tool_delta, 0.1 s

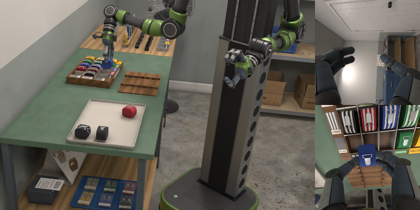R -215 724 1987, 0 100 0, 14 0 99, 33, tips 0 -25 145, 12 25 146, -12 25 147. L 286 496 1336, -69 -16 -71, -3 98 -20, 55, tips 0 37 135, 12 -35 135, -12 -36 136. Base. Camera 845, 3 44 90, 100 -7 0

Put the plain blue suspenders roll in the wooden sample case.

R517563506499500499486t500509498i500493498m500493498 L500500500500500500499t500500500i500500500m500500500 B500500500
